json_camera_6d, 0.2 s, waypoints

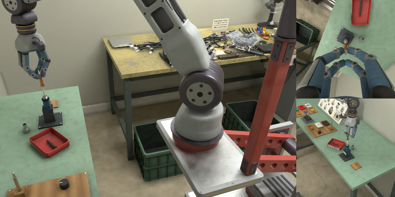R -404 -94 931, -1 86 52, -66 39 -65, 4, tips 18 -9 147, 18 11 147, -18 5 146, -18 -6 146. Camera 613, 0 -85 -52
{"arm": {"position": [-0.404, -0.094, 0.931], "rotation": [0.754, 0.345, -0.559, -0.657, 0.387, -0.647], "gripper": 0.004, "thumb": [0.018, -0.009, 0.147], "index": [0.018, 0.011, 0.147], "middle": [-0.018, 0.005, 0.146], "ring": [-0.018, -0.006, 0.146]}}

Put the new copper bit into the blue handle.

{"arm": {"position": [-0.404, -0.092, 0.932], "rotation": [0.754, 0.345, -0.559, -0.657, 0.387, -0.648], "gripper": 0.000, "thumb": [0.018, 0.005, 0.140], "index": [0.018, -0.011, 0.136], "middle": [-0.018, -0.012, 0.136], "ring": [-0.018, 0.011, 0.137]}}
